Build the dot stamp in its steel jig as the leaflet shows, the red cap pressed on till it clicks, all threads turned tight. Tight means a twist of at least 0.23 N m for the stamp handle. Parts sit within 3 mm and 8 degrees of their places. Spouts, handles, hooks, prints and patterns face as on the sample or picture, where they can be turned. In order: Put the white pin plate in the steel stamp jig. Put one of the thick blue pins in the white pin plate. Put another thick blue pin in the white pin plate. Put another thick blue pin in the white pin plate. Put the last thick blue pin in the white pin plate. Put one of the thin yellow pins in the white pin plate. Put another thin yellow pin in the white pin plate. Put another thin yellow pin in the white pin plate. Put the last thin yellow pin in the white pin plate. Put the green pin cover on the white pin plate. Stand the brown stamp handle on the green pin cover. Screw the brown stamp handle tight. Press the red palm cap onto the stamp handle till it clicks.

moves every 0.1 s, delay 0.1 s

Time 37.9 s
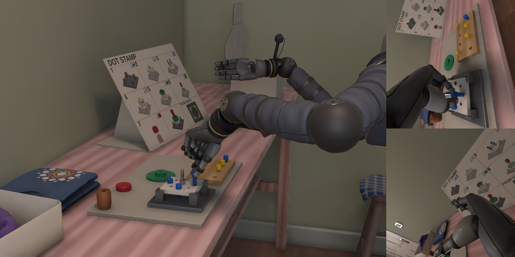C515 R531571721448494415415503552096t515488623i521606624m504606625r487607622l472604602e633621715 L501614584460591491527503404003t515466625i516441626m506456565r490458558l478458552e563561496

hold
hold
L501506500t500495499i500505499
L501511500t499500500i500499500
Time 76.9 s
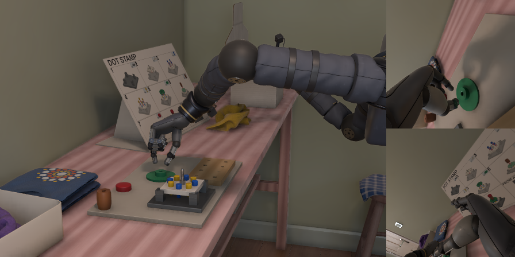C515 R531571721448494415415503552096t515488623i521606624m504606625r487607622l472604602e633621715 L477621628482589458592500461009t515470624i515436626m507457574r490460566l478461560e525544566

L499517500500501500500t500513500i500487500
L499518500
L500514500
L500508500
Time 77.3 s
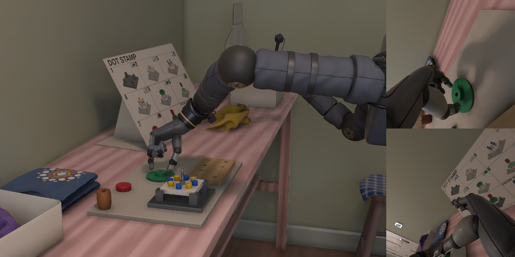C515 R531571721448494415415503552096t515488623i521606624m504606625r487607622l472604602e633621715 L477626628482589458592500460026t515481625i515425626m507457574r490460566l478461560e525547567

L500502500
hold
hold
Lt500495500i500505500
Lt500494500i500506500
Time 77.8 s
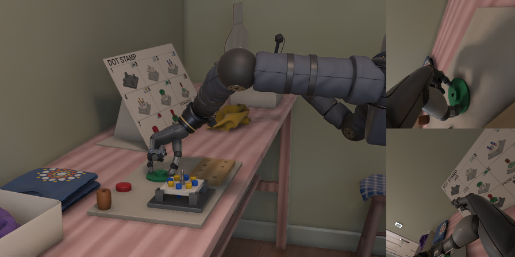C515 R531571721448494415415503552096t515488623i521606624m504606625r487607622l472604602e633621715 L477628628481589458592500460028t515483624i515423626m507457574r490460566l478461560e525548568

Li500506500
Lt500495500i500507500
Li500507500
Lt501496500i501507500
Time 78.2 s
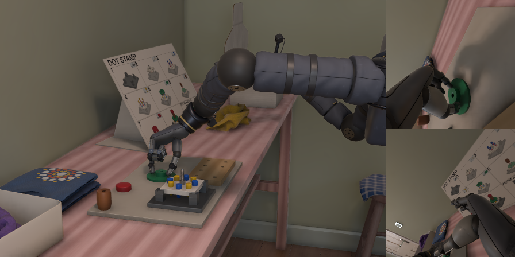C515 R531571721448494415415503552096t515488623i521606624m504606625r487607622l472604602e633621715 L477628628481589458592500460019t514477624i515431626m507457574r490460566l478461560e525548568

Lt501501500i501507500
Lt500499499i500504499
Lt501494499i501507498r500500499l501500499
Lt501488498i501509497m500500497r500500497l501500497
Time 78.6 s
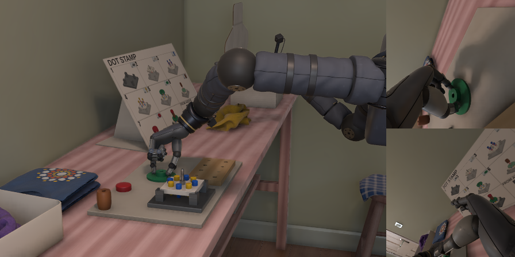C515 R531571721448494415415503552096t515488623i521606624m504606625r487607622l472604602e633621715 L477628628481589458592500460017t515478625i515435626m507457574r490460566l478461560e525548568

hold
Lt501491498i501507498m500500497r500500497l500500497
L500499500t501495499i501505499m500500497r500500497
L500493499500501500500m500500497l500500498e501492498
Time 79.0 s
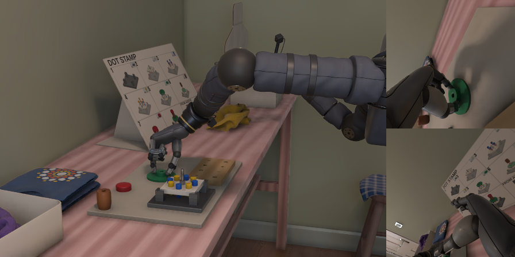C515 R532571721448494415415503552096t515488623i521606624m504606625r487607622l472604602e633621715 L477628628481589458592500460015t515476624i515435626m507457571r490460563l479461557e525548568

L500486498500502500500t500495499r500499498l500499498
L503479494500506500500l500499499
L506476488500510500500
L507475481500514500500
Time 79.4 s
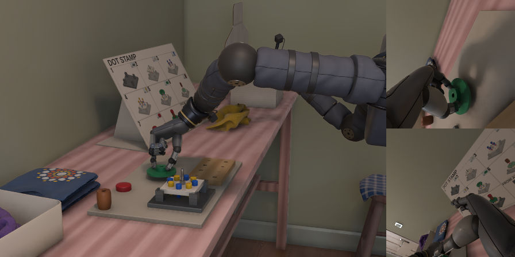C515 R531571721448494415415503552096t515488623i521606624m504606625r487607622l472604602e633621715 L477623627480589459590500456016t515476624i515435626m507457568r490460560l479460554e525544564

L509477477500516499500
L511480474500517499500e511485453
L511482472500517500500e514489452
L512484470500517500500e517497449
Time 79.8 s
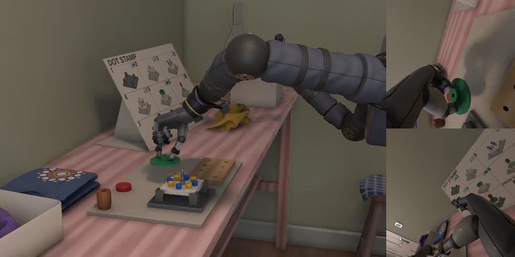C515 R531571721448494415415503552096t515488623i521606624m504606625r487607622l472604602e633621715 L482612616470589466575500434016t515476624i515435626m507457568r490459560l479460554e530536541

L512486470500517499500e520507447
L512488469500517499500
L512490468500516500500
L512491468500517500500e529514454
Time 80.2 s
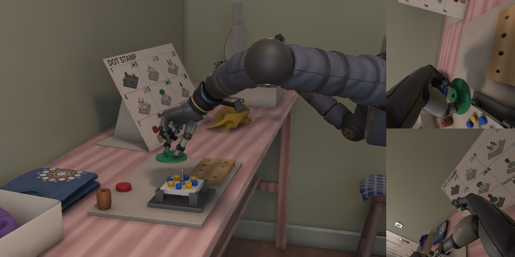C515 R531571721448494415415503552096t515488623i521606624m504606625r487607622l472604602e633621715 L487606603462589475555500417016t515476624i515435626m507457568r490459560l479460554e541539519

L513493468500517500500e531519457
L512497470500515500500
L510500474500512500500
L506506482500508499500
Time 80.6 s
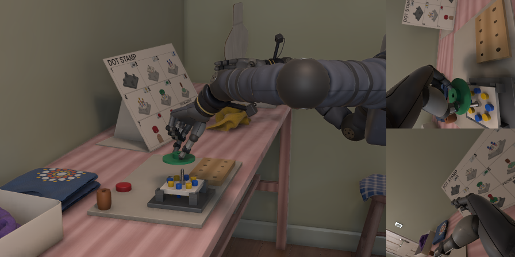C515 R532571721448495415415503552096t515488623i521606624m504606625r487607622l472604602e633621715 L492604590457589485534501406016t515476624i515435626m507457568r490459560l479460554e554547502

L503509490500504499500
L501507496
hold
L500500500499500500500
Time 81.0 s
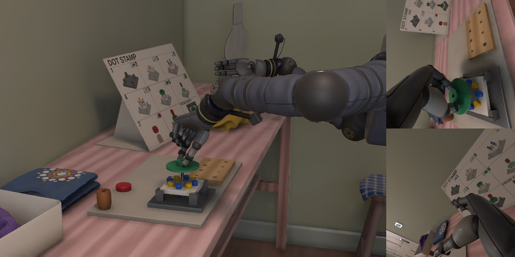C515 R531571721448494415415503552096t515488623i521606624m504606625r487607622l472604602e633621715 L493606587457589488529501404016t515476624i515435626m507457568r490459560l479460554e557549500

hold
L500500500
L500503501500500501500
L500507501
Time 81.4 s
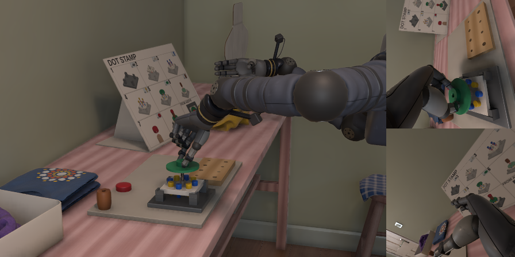C515 R531571721448494415415503552096t515488623i521606624m504606625r487607622l472604602e633621715 L493607587457589487529500404016t515476624i515435626m507457568r490459560l479460554e556549500

L500509501
L500510500
L500510500
L500510500500501500500
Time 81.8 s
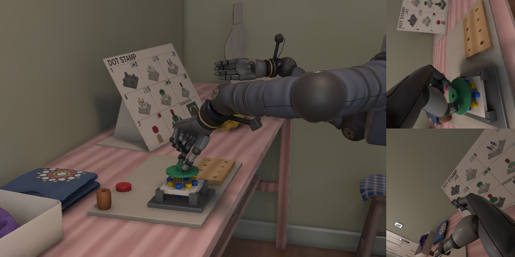C515 R531571721448494415415503552096t515488623i521606624m504606625r487607622l472604602e633621715 L493610587456589487529500404016t515476624i515435626m507457568r490459560l479460554e556549501

L500509500
L500508500
L500505500
hold
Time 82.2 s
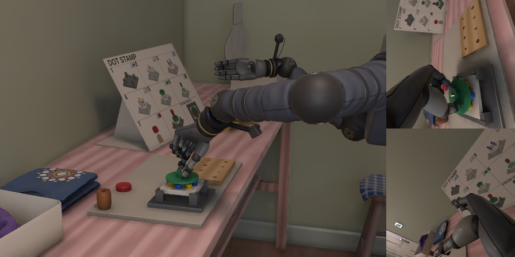C515 R531571721448494415415503552096t515488623i521606624m504606625r487607622l472604602e633621715 L493615587456589487528500404016t515476624i515435626m507457568r490459560l479460554e555550501

hold
Lt500497500i500503500
L500499500t501500500i500501500
Lt500502500i500498500
L500498500t500503500i500497500
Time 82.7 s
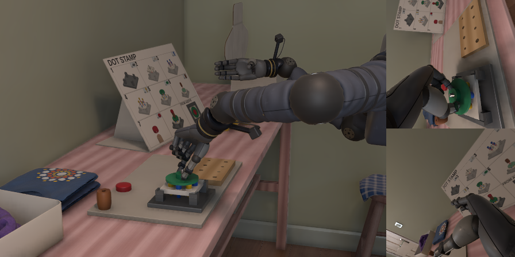C515 R531571721448494415415503552096t515488623i521606624m504606625r487607622l472604602e633621715 L493614587456589487528500404017t515477625i515434626m507457568r490459560l479460554e555550501

L500492500500499500500t500504500i500496500
L499486500501498500500t500507500i500490500m500500502r500500502l500500501
L495486499502495498500t500504500l500500502
L490488497503492496500i500494499m500500505r500499503
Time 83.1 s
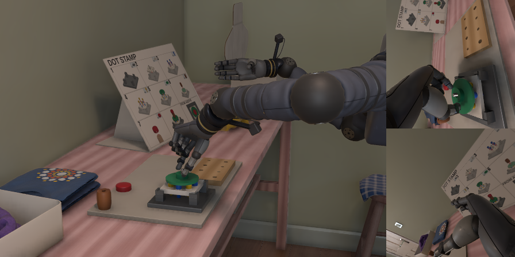C515 R531571721448494415415503552096t515488623i521606624m504606625r487607622l472604602e633621715 L493611587456589487529501404024t515482625i515429626m507457568r490459561l479460555e555550501

L484489496504489495500r500500502l500500502
L480490495505487494500r500500502
L479492495505486494500m499500502r499500502l500500502
L480493495505486495500
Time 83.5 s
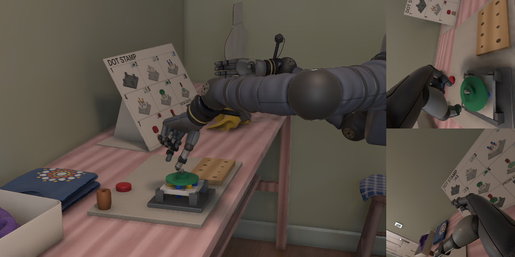C515 R531571721448494415415503552096t515488623i521606624m504606625r487607622l472604602e633621715 L486606585466593487546504412029t515484625i515423625m507457573r490459564l478460557e553548503

L483495496504489496500i500501500r500500502
L487496497503493497500r500501501l500501501
L493498498
L498499499500499500500
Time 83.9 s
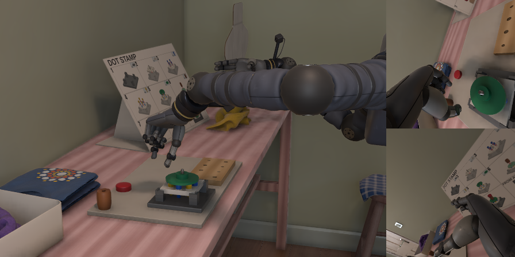C515 R531571721448494415415503552096t515488623i521606624m504606625r487607622l472604602e633621715 L480604583474596488558506419029t515484625i515423625m506457574r490459566l478460559e551547505

Ll501501500
hold
L500500500
Lt500503500i500495501m500500504
Lt500511501i502487502m499495521
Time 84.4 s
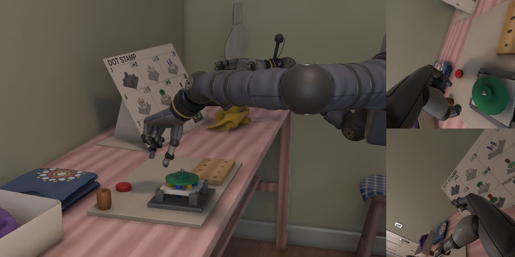C515 R531571721448494415415503552096t515488623i521606624m504606625r487607622l472604602e633621715 L479604583474596487559506420029t515484625i515423625m506457575r490460566l479461559e551547505

Lt500521500i506478500m499473542
Lt500524499i506479499m500448544
Lt500517498i504487498m501448527
Li503493498m501463507
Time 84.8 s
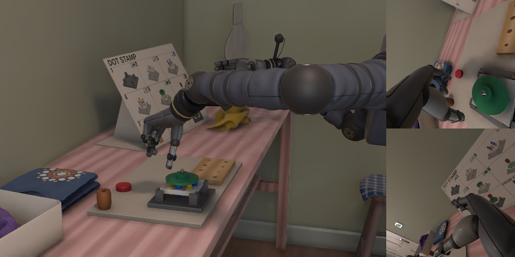C515 R531571721448494415415503552096t515488623i521606624m504606625r487607622l472604602e633621715 L479604583474596487559506420084t515508624i521399625m505420624r490460566l479461559e551547505

Lm501483499
hold
L499499500t500497501i501507501m500504500
L494496498501498499500t500488501i501516501m500513500
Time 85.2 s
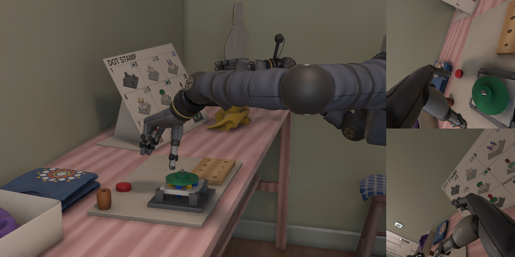C515 R531571721448494415415503552096t515488623i521606624m504606625r487607622l472604602e633621715 L479604583474596487559506420096t515512623i523395624m506394625r490460566l479461559e551547505

L487493496502496498500t500485501i500515501m500513500
L478495495503492496500t500488500i500513500m500512500
L470499493504488495500t500490499i500513500m500512500
L465504491505486494500t500487500i500505500m500512500e486493517
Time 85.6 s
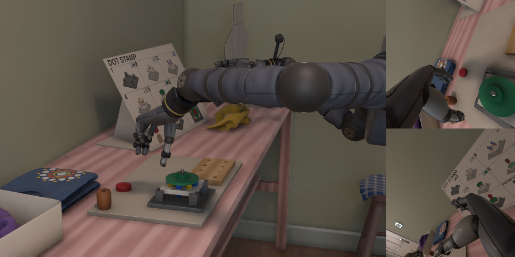C515 R532571721448494415415503552096t515488623i521606624m504606625r487607622l472604602e633621715 L472602581479597489567506426069t515496624i524414625m506411625r490460566l479461559e548545509

L463508490506485494500t500494500i500505500m500505500e484496519
L463510490506484494500t500495500i500503500m500505500e484500520
L465513490505484493500t500501500i500501500m500501500
L468517490505485494500t500495500i500502500m500503500r500499499l500499499
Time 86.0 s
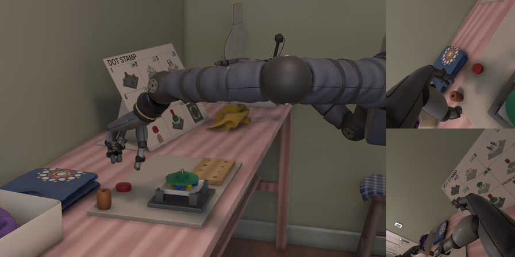C515 R531571721447494415415503552096t515488623i521606624m504606625r487607622l472604602e633621715 L456606577491599494582504443051t515487624i524421625m506420625r490460566l479461559e540545518

L472519492505486495500t500498500i500501500r500499500l500500501
L482520494504490496500t500497500i500502500l500500501
L491518497502495498500t499500500i500500501r500500501
L497511499t499500500i500499500
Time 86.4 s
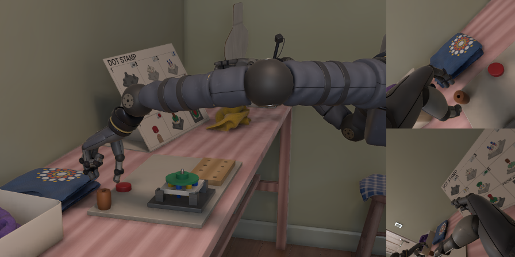C515 R531571721447495415415503552096t515488623i521606624m504606625r487607622l472604602e633621715 L447615574500600500591500459047t515484624i524422625m506422625r490459566l478461560e535549524

L499503500500499500500t500501500
Lt501500500i500500499
hold
L500501500
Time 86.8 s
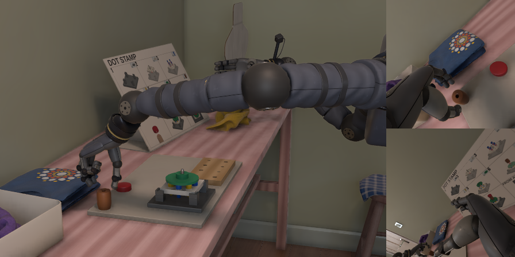C515 R531571721448494415415503552096t515488623i521606624m504606625r487607622l472604602e633621715 L446616574500600500592500460048t515485624i524422625m506422625r490460566l478461560e535549525

L501506500500500501500
L501513500
L501517500
L500518500
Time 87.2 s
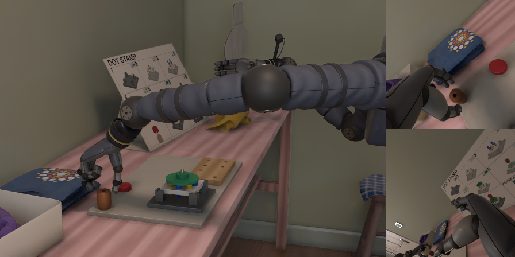C515 R531571721448494415415503552096t515488623i521606624m504606625r487607622l472604602e633621715 L446621574500600500592500460048t515485624i524422625m506422625r490460566l478461560e535551525

L500515500
L500510500e498502503
L500504500e499499502
Le499500501
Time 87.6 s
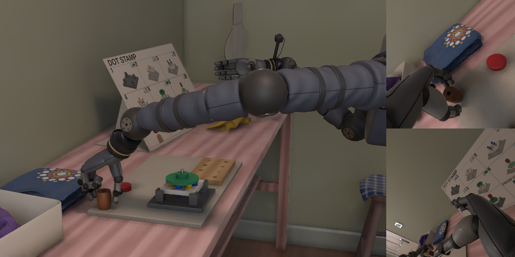C515 R531571721448495415415503552096t515488623i521606624m504606625r487607622l472604602e633621715 L446626574500600500592500460048t515485624i524422625m506422625r490460566l478461560e534553526

hold
L500500500
Lt500496500i500504500m500504500
Lt500495500m500505500
Lt500495500i500504500m500505500
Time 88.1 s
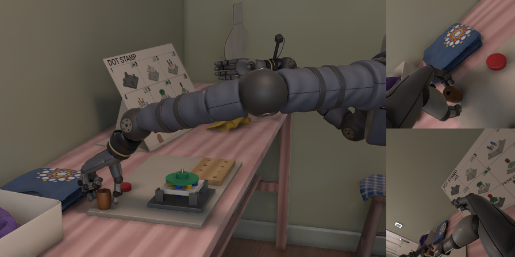C515 R531571721448494415415503552096t515488623i521606624m504606625r487607622l472604602e633621715 L446626574499600500592500460046t515484624i524423625m506423625r490460566l478461560e534553526

Lt500496500i500504500m500505500
Lt500496500i500504500m500505500
Lt500496500i500504500m500505500
Lt499496500i500504500m500505500
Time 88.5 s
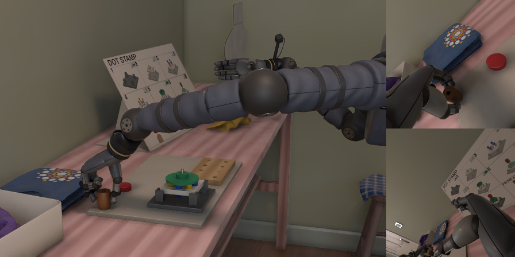C515 R531571721448494415415503552096t515488623i521606624m504606625r487607622l472604602e633621715 L446626574499600500592500460033t516478624i524429625m506431625r490460566l478461560e534553526

Lt499499500m501500500
Lt500501500i500504501m500499500
Lt500498499i500499500m500502499
Lt501492499i500501500m500504499r500500499l501500499
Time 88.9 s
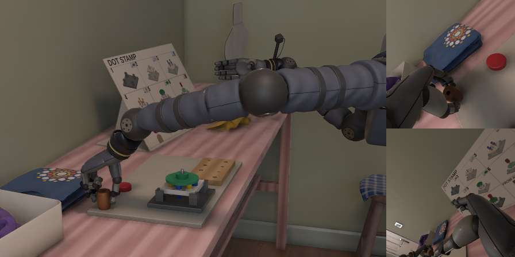C515 R531571721448494415415503552096t515488623i521606624m504606625r487607622l472604602e633621715 L446626574499600500592500460031t515478625i524432625m507431626r490460566l478461560e534553526

Lt501489498i499502499m500505499r500500497l501500497
hold
Li499504499m500506499r500500497l501500497
L500499500r500500497l501500497
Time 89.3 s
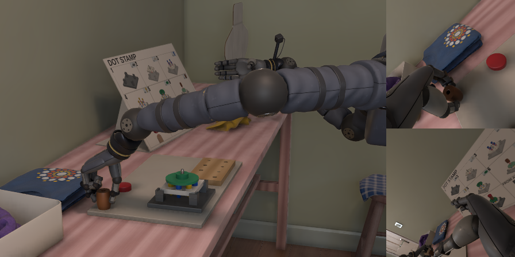C515 R531571721448494415415503552096t515488623i521606624m504606625r487607622l472604602e633621715 L446626574499600500592500460029t515475624i523431625m506432626r490460564l479461557e534553526

L501492500500499500500
L503485501500496500500r500500497l500500498
L506480502500491500500
L511479502500488500500i500504499r500499497l500499498
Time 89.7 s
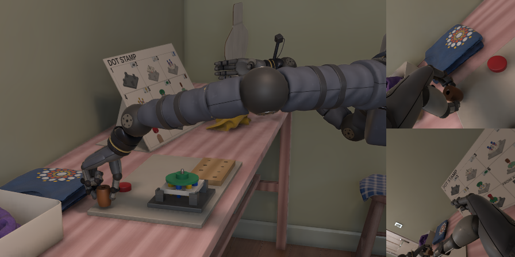C515 R531571721448494415415503552096t515488623i521606624m504606625r487607622l472604602e633621715 L447622574499600500593500464029t516475624i523431625m507433626r490460560l479461554e535549525

L514481503500485500500
L516483504500483499500t500490498i500505499m499506497r500499498l500499498
L517484505500481499500t500489498l500499499
L519486505500481500500i499505499m500507498r500499498l500499499
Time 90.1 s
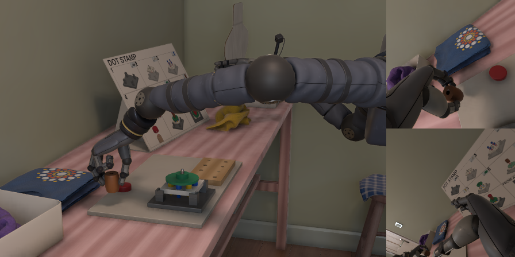C515 R531571721448494415415503552096t515488623i521606624m504606625r487607622l472604602e633621715 L453613576500600500599500487028t516475624i524432625m506433625r490459558l479460552e538544522

L520487505500482500500t500488497m500506498l500499499
L521488505500482500500r499499499
L521489506500482500500r499499499
L521490506500482499500
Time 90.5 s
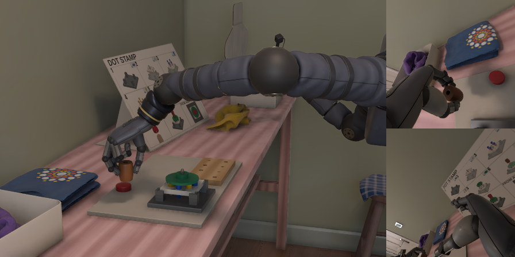C515 R531571721448494415415503552096t515488623i521606624m504606625r487607622l472604602e633621715 L462608578499600500599501515028t515475624i523432625m506433625r490458556l478459551e538541522

L521491506500482499500
L522492506500482500500
L522492506500482500500
L522492506500482499500
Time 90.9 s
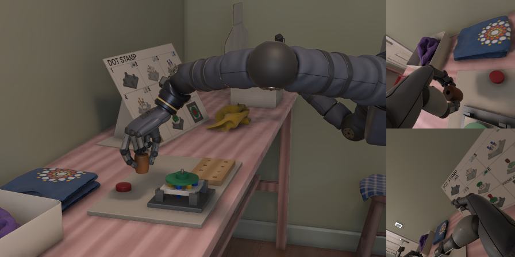C515 R531571721448494415415503552096t515488623i521606624m504606625r487607622l472604602e633621715 L470605580499600500592501538028t515475624i523432625m506433625r490458556l478458551e538539523

L523494506500482499500
L523496506499482499500
L523496506500482500500
L523497506500482500500e495494514
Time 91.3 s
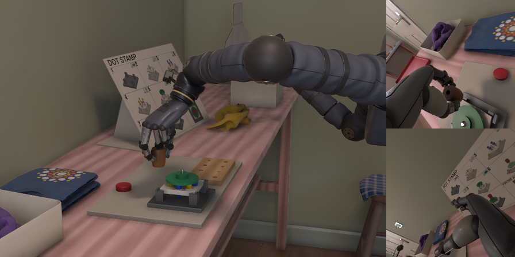C515 R531571721448494415415503552096t515488623i521606624m504606625r487607622l472604602e633621715 L481601583499600499576501565028t515475624i523432625m506433625r490458556l478458551e535536529

L523500506500483499500e496492513
L521502506500486499500t499489498r500499500e496493514
L516506504500490499500e497497510
L511510502500493500500
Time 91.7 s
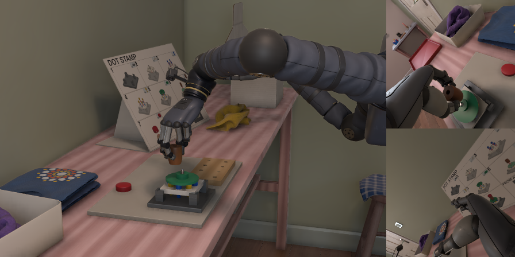C515 R531571721448494415415503552096t515488623i521606624m504606625r487607622l472604602e633621715 L491602586499600500559501581028t515475624i523432625m506433625r490457556l478458551e534534534

L505508501
hold
L500500500500500499500
hold
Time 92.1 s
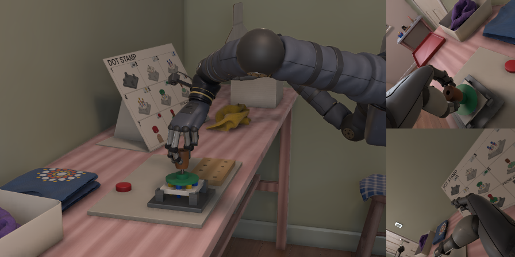C515 R531571721448494415415503552096t515488623i521606624m504606625r487607622l472604602e633621715 L493604586499600500555501583028t514475625i523432625m506433625r490457556l478458551e533534535

hold
L500502500499500499500
L501504500499500498500
L501505500
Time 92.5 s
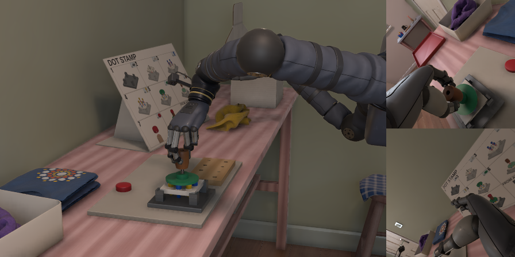C515 R531571721448494415415503552096t515488623i521606624m504606625r487607622l472604602e633621715 L493605586501600499555500583028t514475625i523432625m506433625r490457556l478458551e533535536

L500504500
L500505500
L500505500
L500503500
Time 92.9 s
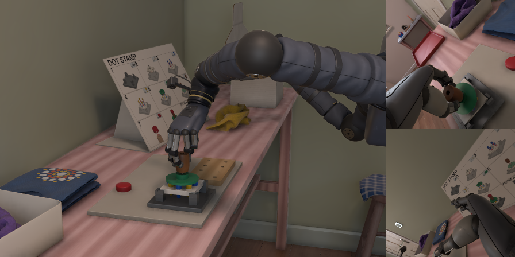C515 R531571721448494415415503552096t515488623i521606624m504606625r487607622l472604602e633621715 L493607586502600499555500583028t514475625i523432625m506433625r490457556l478458551e532536536

hold
hold
L500502500500513500500t501487497i500505499m500507498
L500502500500528500500
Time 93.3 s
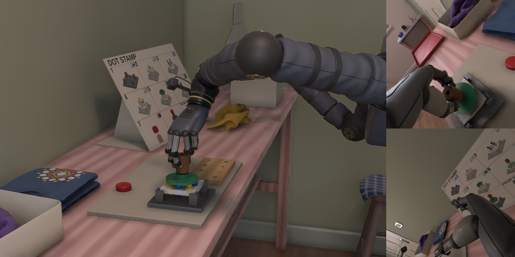C515 R531571721448494415415503552096t515488623i521606624m504606625r487607622l472604602e633621715 L493607586501600498561500579028t514475624i524432625m506433625r490457556l478458551e533536534

L501502499500539499500e514500469
L501502499500547499500
L501502500500551500500i499506499e524517453
L501502500500552500500
